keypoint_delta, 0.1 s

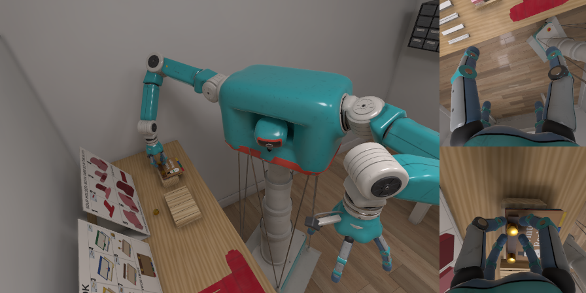R -396 777 963, 0 100 0, 96 0 -29, 33, tips 0 -23 123, 24 0 123, 0 23 123, -23 0 123. L 212 496 287, 0 100 0, -81 0 59, 126, tips 0 73 123, 73 0 123, 0 -73 123, -73 0 123. Base. Camera 851, -6 59 80, 99 11 0

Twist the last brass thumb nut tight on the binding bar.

R500499500507501475492501526t500506500i496500500m500495500r504500500 B500500500
